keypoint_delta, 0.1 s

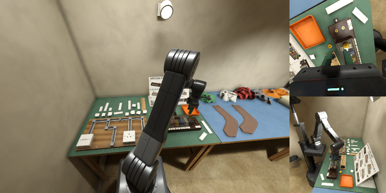R 356 560 546, 0 100 0, -20 0 -98, 36. Base. Camera 704, 0 61 79, 100 0 0

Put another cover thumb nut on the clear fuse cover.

R497507511479500502521501501 B500500500
